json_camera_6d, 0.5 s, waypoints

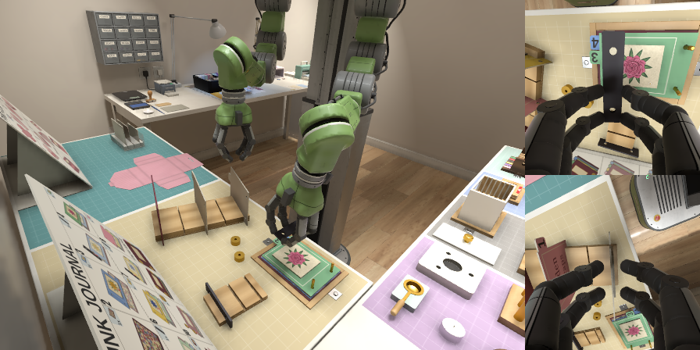R -79 -59 810, -4 87 49, 93 -15 34, 18, tips 18 -17 146, 18 17 147, -18 17 146, -18 -17 146. L 50 121 626, -22 77 60, 64 58 -51, 17, tips 18 16 147, 18 -17 147, -18 -16 147, -18 17 146. Base. Camera 518, 5 -87 -49
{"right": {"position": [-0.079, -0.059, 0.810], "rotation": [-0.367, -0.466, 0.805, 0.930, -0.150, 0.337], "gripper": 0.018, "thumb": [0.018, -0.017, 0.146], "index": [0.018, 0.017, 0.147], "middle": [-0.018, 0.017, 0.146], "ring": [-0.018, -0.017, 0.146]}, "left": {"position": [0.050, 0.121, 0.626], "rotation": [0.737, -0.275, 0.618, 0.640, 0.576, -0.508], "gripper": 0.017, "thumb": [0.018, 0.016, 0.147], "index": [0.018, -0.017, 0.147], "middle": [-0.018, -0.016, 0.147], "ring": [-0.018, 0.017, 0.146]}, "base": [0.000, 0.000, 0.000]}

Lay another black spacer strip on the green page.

{"right": {"position": [-0.079, -0.054, 0.813], "rotation": [-0.371, -0.469, 0.801, 0.928, -0.147, 0.343], "gripper": 0.018, "thumb": [0.018, -0.017, 0.146], "index": [0.018, 0.016, 0.146], "middle": [-0.018, 0.017, 0.146], "ring": [-0.018, -0.017, 0.146]}, "left": {"position": [0.110, 0.194, 0.593], "rotation": [0.738, -0.301, 0.604, 0.674, 0.393, -0.626], "gripper": 0.002, "thumb": [0.018, 0.007, 0.144], "index": [0.018, -0.005, 0.143], "middle": [-0.018, -0.004, 0.143], "ring": [-0.018, 0.006, 0.143]}, "base": [0.000, 0.000, -0.001]}
